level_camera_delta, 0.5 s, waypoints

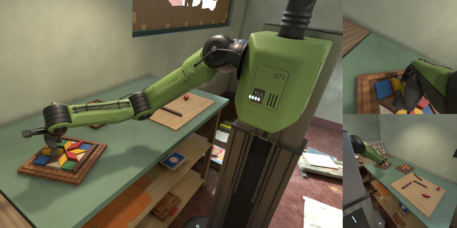R -385 533 644, -5 100 1, -57 -3 82, 13, tips 17 27 107, 18 66 108, 6 45 65, -10 42 57. Base. Camera 572, 4 47 88, 100 -9 0

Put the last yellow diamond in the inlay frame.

R499510500499500500487t500503498i501496498m500500500r500499501 B500500500
